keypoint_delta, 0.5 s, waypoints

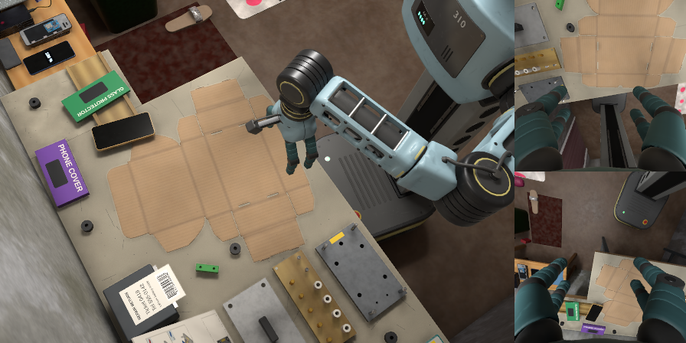R 70 838 827, 0 100 0, 68 0 -73, 90, tips 19 -53 131, 19 53 132, -19 53 132, -19 -53 132. L 107 854 423, 0 100 0, -36 0 93, 89, tips 19 52 131, 19 -53 131, -19 -53 131, -19 53 131. Base. Camera 1114, 5 92 39, 100 -5 0

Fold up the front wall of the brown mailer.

R513515485497498423486502576t500522500i500479500m500479500r500521500 L500500500513500467488500533t500485500i500521500m500521500r500479500 B500500500
